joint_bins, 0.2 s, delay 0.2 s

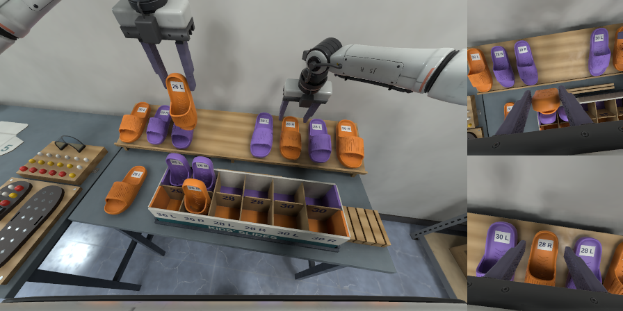R joints 97 27 -108 65 -93 66 -132, 672 -224 149, 34 -5 -94, -14 -99 0, 80. L joints 100 25 -73 74 85 -103 41, 575 141 331, 21 -3 -98, -15 -99 0, 57. Torso joints 387. Base. Head 0 50. Camera 147 0 551, 64 0 -77, 0 -100 0

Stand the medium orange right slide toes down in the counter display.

128 128 128 128 128 128 128 160 141 149 122 168 147 130 150 112 127 128 128 128 128 128
